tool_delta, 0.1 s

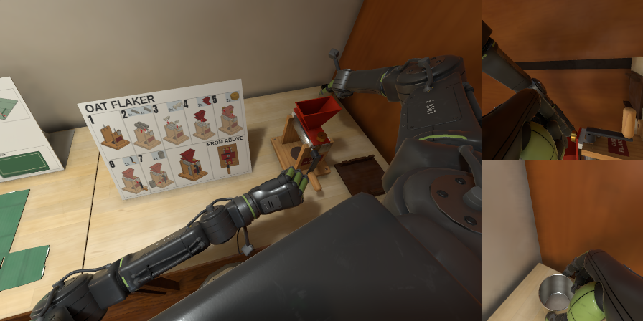R 361 559 722, -25 82 52, 90 1 44, 35, tips 15 13 124, 15 82 126, 6 43 75, -10 40 66, -21 39 59. L 136 456 256, 50 31 81, -79 55 27, 0, tips 21 -44 80, 17 -48 125, 6 -44 74, -10 -40 66, -23 -39 60. Base. Head -29 56. Camera 1420, 0 83 56, 100 0 0

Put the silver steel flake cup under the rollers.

R500500500500500500483t501512499i501489499m500500497r500500497l500500497 L500500500500500500500t500500500i499499501m500500501r500500500l500500501 B500500500
